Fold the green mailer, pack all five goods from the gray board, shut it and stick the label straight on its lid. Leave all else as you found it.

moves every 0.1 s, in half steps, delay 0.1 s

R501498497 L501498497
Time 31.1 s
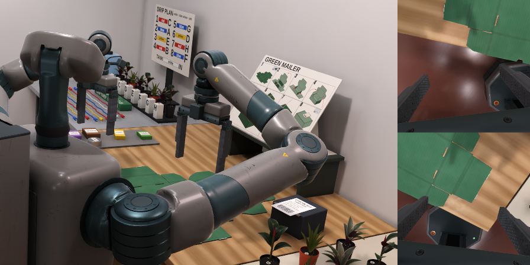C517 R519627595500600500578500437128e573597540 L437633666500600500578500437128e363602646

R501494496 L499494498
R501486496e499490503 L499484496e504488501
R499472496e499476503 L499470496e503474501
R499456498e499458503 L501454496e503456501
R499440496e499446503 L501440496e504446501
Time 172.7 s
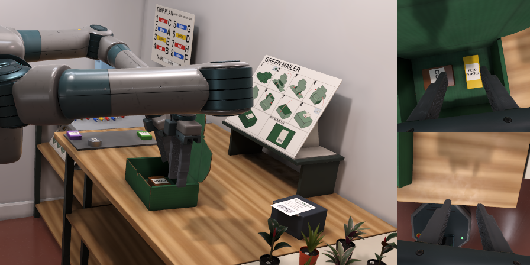C517 R506638587500600500542500409046e523554506 L499649654530594513540500408060e426571708

L429490625e381494574
L427500632501500497508e371498570
L425504633
L427504632501500497508
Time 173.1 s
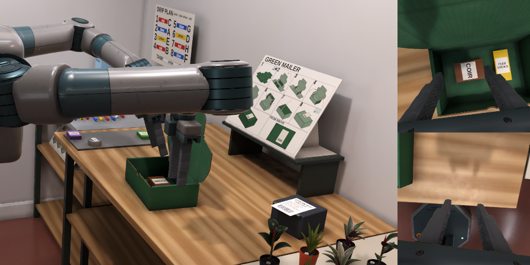C517 R506638588500600500542500409046e523554506 L488647673531594513540500408075e408568719

L427504632
L427504632502498499505e368506540
L432506635502498499500e374504532
L439508637501498497503e383502522
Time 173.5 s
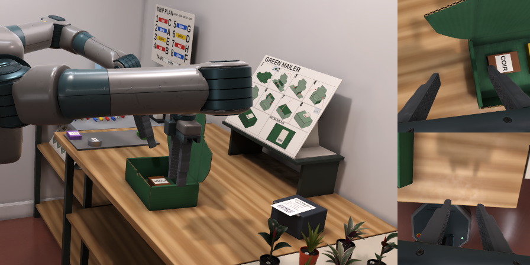C517 R506638588500600500542500409046e523554506 L477648694532594514540500408088e387570728

L450510642501500497500
L460514645503500497500
L473514647503500495500
L482518648503500495500
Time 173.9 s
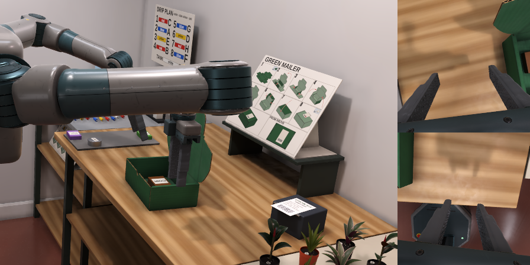C517 R506638588500600500542500409046e523554506 L470650716533593514540500408091e369570731

L490520648505500494500
L493520649505500494500e480510502
L497520648505498494500
L495520649505498494500
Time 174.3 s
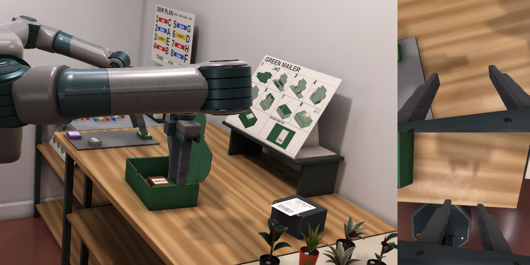C517 R506638588500600500542500409046e523554506 L468653740535592515540500408091e361573731

L495520649505498494500
L497520648504500492500
L497520648
L498520647504500492500e546524498
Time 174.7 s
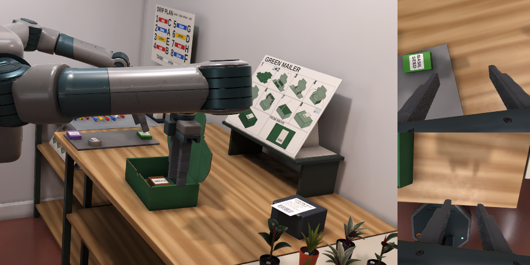C517 R506638588500600500542500409046e523554506 L467657764538591516540500408091e361575731

L498520647e559528494
L499516641505498494500e571530492
L499512601
L499506557
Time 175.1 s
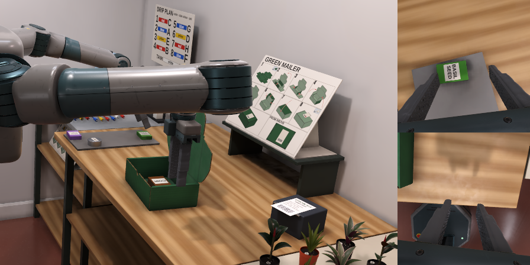C517 R506638588500600500542500409046e523554506 L467661787540590517540499408091e368579731

R499498496
L501496502504500499500
hold
hold
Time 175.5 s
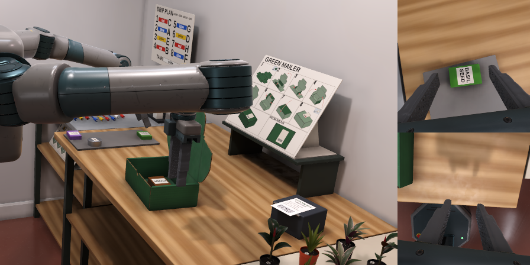C517 R506638588500600500542500409046e523554506 L467661792541589518540500408091e372581730

hold
hold
L501496496
R501500496 L503496495
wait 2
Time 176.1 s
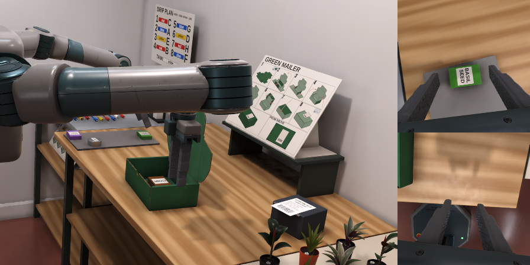C517 R506638588500600500542500409046e523553506 L467661791541589518540500408091e372581730

hold
L499496496
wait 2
L499526498500500500497
L500554500
L500574500
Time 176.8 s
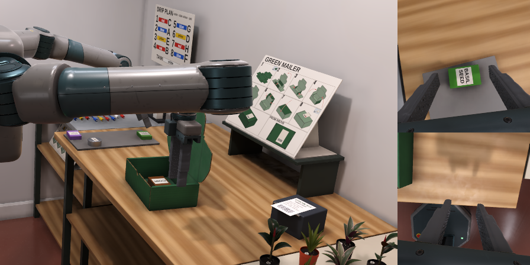C517 R506638588500600500542500409046e523554506 L467662791541589519540500408089e372581730

L500570500
L497548499
hold
hold
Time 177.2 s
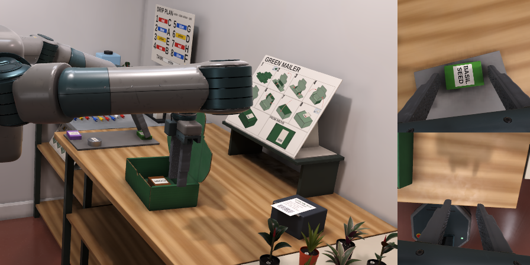C517 R506638588500600500542500409046e523554506 L468673792541589518540500408088e375587729

L499500496500500500475
L499498496
hold
hold
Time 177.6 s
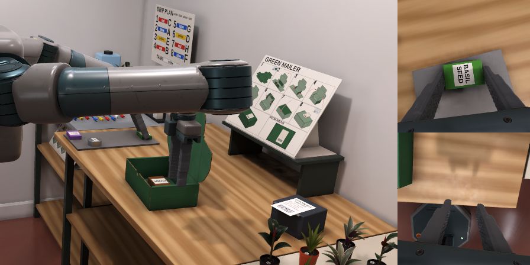C517 R506638588500600500542500409046e523554506 L467674792541589518540500408069e375588729

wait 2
L500450494
L500408487e482452508
L499382458e456432512
L499392423e445436511
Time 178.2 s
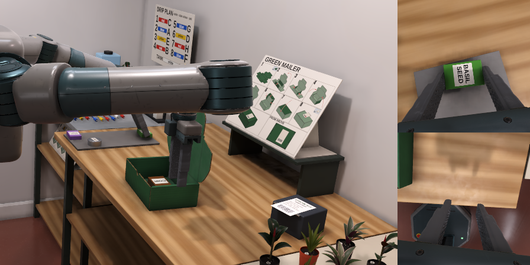C517 R506638588500600500542500409046e523554506 L468670792541589518540500408068e374586729

L497424385500500500500e435448508
L501452363e445462505
L501472351
L501480344
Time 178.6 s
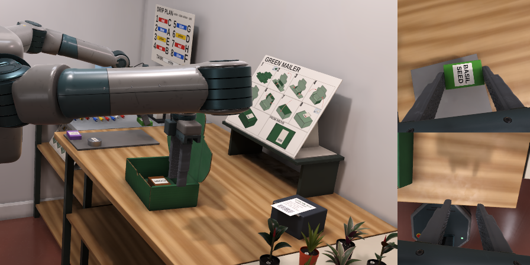C517 R506638588500600500542500409046e523554506 L468656778541589519541501409068e363576731

L500482343
L500482343
L500482343
L501482344e509492501
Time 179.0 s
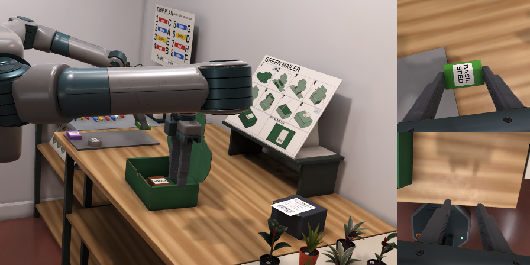C517 R506638588500600500542500409046e523554506 L468653754541589519541501409068e357574731

L503484344e521492500
L505484343e534490500
L509486344
L516488346
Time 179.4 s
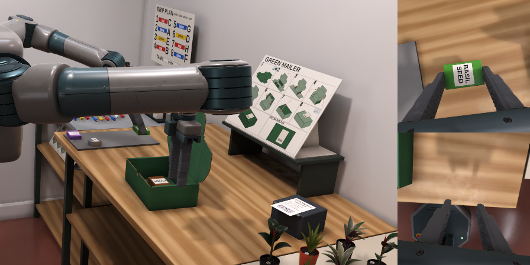C517 R506638588500600500542500409046e523554506 L468650730542589519541501409068e358572731

L530492350
L541498353e610502488
L555502357e629504484
L565506360e641504474
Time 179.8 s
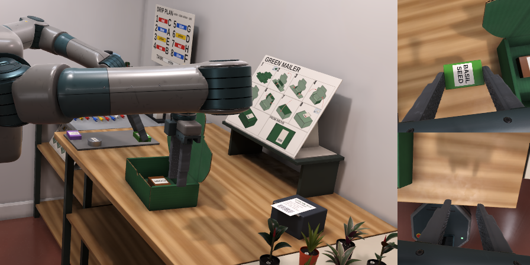C517 R506638588500600500542500409046e523554506 L472649707541589519540500409068e369572731

L570508362e649508465
L572508364
L575508365
L571508373
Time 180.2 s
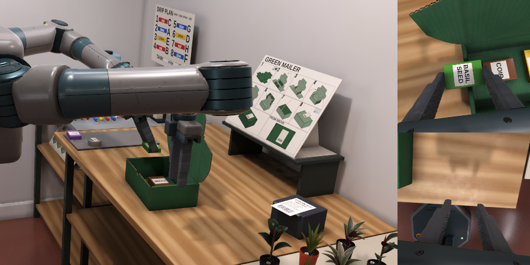C517 R506638588500600500542500409046e523554506 L483651686541589519540500409068e391573726

L552506406
L529504445
hold
hold
